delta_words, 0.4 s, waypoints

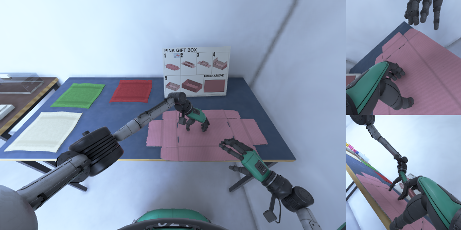R 221 509 229, -49 64 59, -42 -77 49, 96, tips 15 -12 123, 21 106 124, 4 106 125, -13 107 122, -28 104 102. L 119 546 394, -1 100 0, -100 -1 -1, 62, tips 15 -8 124, 21 -86 125, 4 -85 125, -12 -85 122, -27 -86 110. Base. Head 0 44. Camera 575, 0 74 67, 100 0 0

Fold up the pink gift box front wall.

R right 0 tipnear 1 tipright 1t500500500 L right 0 tipaway 0 open 34t499544483i500457482m499458486r500455484l497464478 B500500499 E501499
